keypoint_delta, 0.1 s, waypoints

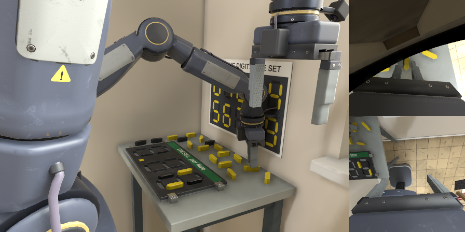R 170 82 382, 0 100 0, 44 0 -90, 110. L 246 331 726, 10 99 4, -7 5 -100, 23. Base. Camera 360, 0 25 97, 100 0 0

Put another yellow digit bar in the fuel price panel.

R500500500 L500509500500501501499501501 B500500500
